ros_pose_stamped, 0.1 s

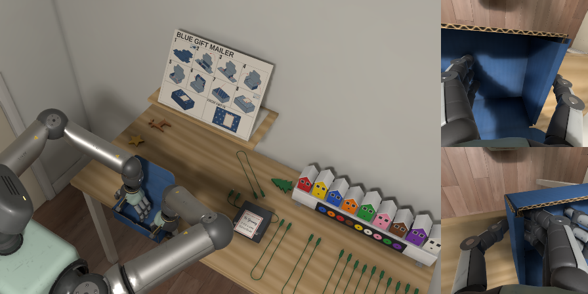R 490 -108 802, 0 23 -97, -1 97 23, 13, tips 0 -17 143, 23 14 145, 0 14 145, -23 14 145. L 509 66 812, 0 18 -98, -2 98 18, 126, tips 0 70 145, 23 -69 147, 0 -73 146, -23 -67 147. Base. Camera -123 -682 2243, 57 32 -75, 52 -85 3
right_pose: {position: {x: 0.4900, y: -0.1081, z: 0.8015}, orientation: {x: -0.005, y: 0.993, z: 0.116, w: 0.001}}
right_gripper: {position: 0.0132}
right_thumb: {thumb_x: 0.0000, thumb_y: -0.0166, thumb_z: 0.1431}
right_index: {index_x: 0.0230, index_y: 0.0142, index_z: 0.1450}
right_middle: {middle_x: 0.0000, middle_y: 0.0143, middle_z: 0.1449}
right_ring: {ring_x: -0.0230, ring_y: 0.0143, ring_z: 0.1451}
left_pose: {position: {x: 0.5087, y: 0.0658, z: 0.8118}, orientation: {x: -0.010, y: 0.996, z: 0.090, w: 0.001}}
left_gripper: {position: 0.1257}
left_thumb: {thumb_x: 0.0000, thumb_y: 0.0700, thumb_z: 0.1452}
left_index: {index_x: 0.0230, index_y: -0.0689, index_z: 0.1468}
left_middle: {middle_x: 0.0000, middle_y: -0.0734, middle_z: 0.1456}
left_ring: {ring_x: -0.0230, ring_y: -0.0669, ring_z: 0.1471}
base: {forward: 0.0000, left: 0.0000, turn_left: 0.000}

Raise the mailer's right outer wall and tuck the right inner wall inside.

right_pose: {position: {x: 0.4912, y: -0.1098, z: 0.8018}, orientation: {x: -0.004, y: 0.993, z: 0.122, w: -0.001}}
right_gripper: {position: 0.0001}
right_thumb: {thumb_x: 0.0000, thumb_y: 0.0016, thumb_z: 0.1344}
right_index: {index_x: 0.0230, index_y: 0.0056, index_z: 0.1417}
right_middle: {middle_x: 0.0000, middle_y: 0.0057, middle_z: 0.1416}
right_ring: {ring_x: -0.0230, ring_y: 0.0056, ring_z: 0.1417}
left_pose: {position: {x: 0.5070, y: 0.0682, z: 0.7982}, orientation: {x: -0.011, y: 0.992, z: 0.123, w: -0.003}}
left_gripper: {position: 0.1261}
left_thumb: {thumb_x: 0.0000, thumb_y: 0.0702, thumb_z: 0.1451}
left_index: {index_x: 0.0230, index_y: -0.0677, index_z: 0.1466}
left_middle: {middle_x: 0.0000, middle_y: -0.0715, middle_z: 0.1456}
left_ring: {ring_x: -0.0230, ring_y: -0.0675, ring_z: 0.1475}
base: {forward: 0.0001, left: -0.0001, turn_left: 0.000}
